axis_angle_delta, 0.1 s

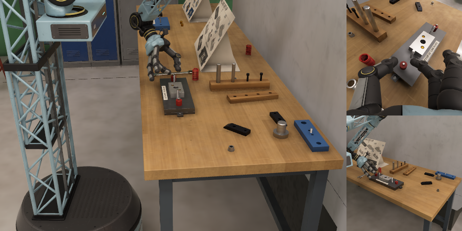R 470 90 81, 52 -60 -61, -74 -68 3, 31, tips 0 -28 176, 30 104 172, 0 26 177, -30 103 172. Base. Camera 517 -1674 775, -2 88 -47, 100 2 -1

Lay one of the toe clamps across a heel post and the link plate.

position: 0.0 0.0 0.8; rotation: -0.70 -0.18 -0.69 0.2; gripper: 3.5; thumb: 0.0 -0.2 0.0; index: 0.0 1.7 -1.2; middle: 0.0 0.2 0.0; ring: 0.0 1.6 -1.1
